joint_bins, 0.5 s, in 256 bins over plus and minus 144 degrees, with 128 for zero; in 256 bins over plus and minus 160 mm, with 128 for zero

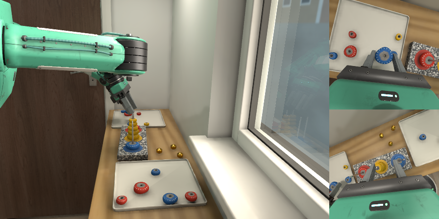R joints 84 -5 -101 88 -121 94 120, 553 133 178, 45 -19 -87, -40 -92 0, 52. L joints 67 70 -95 103 55 -40 -141, 602 424 75, 50 -9 -86, -17 -99 0, 51. Torso joints 694. Base. Camera 305 -922 516, 33 89 -30, 94 -34 2

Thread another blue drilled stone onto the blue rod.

126 138 127 135 127 132 139 122 129 126 129 140 121 118 140 96 129 128 128 128
